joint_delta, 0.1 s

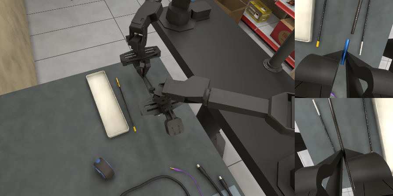R joints 40 27 82 11 63 128, 418 -121 100, -1 21 -98, 100 -4 -2, 5. L joints 45 39 63 11 70 129, 429 52 95, -2 -23 -97, -100 5 1, 7. Camera 632 361 737, -25 -49 -84, -92 39 4

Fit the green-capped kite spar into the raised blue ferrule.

R503506484500504502495 L500500500503500499493
